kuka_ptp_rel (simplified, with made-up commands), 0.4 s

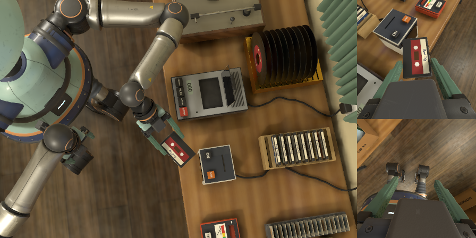R joints 110 27 -79 119 -64 99 -85, 295 -68 170, 0 0 -100, 0 -100 0, 80. L joints 86 39 -74 121 55 -88 67, 497 106 131, 65 -12 -75, -18 -98 0, 63. Torso joints 181. Camera 604 -7 1331, -11 15 -98, 81 59 0

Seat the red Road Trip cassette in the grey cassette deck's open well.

R: PTP_REL {A1 -0.16, A2 0.07, A3 -0.11, A4 0.20, A5 -0.19, A6 -0.15, A7 0.04}
L: PTP_REL {A1 -4.53, A2 22.61, A3 5.43, A4 5.87, A5 11.47, A6 15.08, A7 -23.22}
L: GRIP(52.9)
SET_torso({t1 1.5})
